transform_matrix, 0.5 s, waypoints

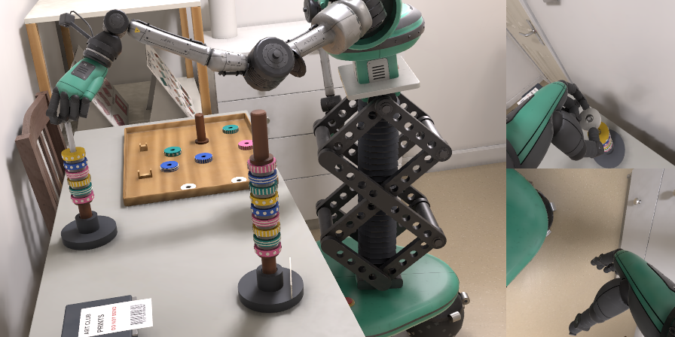R 7 -357 518, -69 16 -70, 60 -42 -68, 96, tips 15 -12 123, 21 106 124, 4 106 125, -13 107 122, -28 104 102. L 686 533 1032, 35 -12 -93, -34 -94 0, 19, tips 17 -22 106, 17 -69 108, 6 -44 67, -10 -42 60, -21 -40 54. Base. Camera 243 1763 1460, 5 -91 -41, -100 -2 -7
right matrix: 0.403 0.597 -0.694 0.007 0.894 -0.418 0.159 -0.357 -0.195 -0.685 -0.702 0.518; gripper: 0.096; thumb: 0.015 -0.012 0.123; index: 0.021 0.106 0.124; middle: 0.004 0.106 0.125; ring: -0.013 0.107 0.122; little: -0.028 0.104 0.102
left matrix: 0.874 -0.338 0.348 0.686 -0.315 -0.941 -0.123 0.533 0.369 -0.002 -0.929 1.032; gripper: 0.019; thumb: 0.017 -0.022 0.106; index: 0.017 -0.069 0.108; middle: 0.006 -0.044 0.067; ring: -0.010 -0.042 0.060; little: -0.021 -0.040 0.054
base: 0.000 0.000 0.000

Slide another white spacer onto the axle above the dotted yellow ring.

right matrix: 0.403 0.597 -0.694 0.007 0.894 -0.418 0.160 -0.357 -0.195 -0.685 -0.702 0.518
left matrix: 0.875 -0.338 0.348 0.686 -0.315 -0.941 -0.123 0.533 0.369 -0.002 -0.929 0.971; gripper: 0.017; thumb: 0.016 -0.023 0.106; index: 0.017 -0.066 0.107; ring: -0.010 -0.042 0.059; little: -0.021 -0.041 0.053
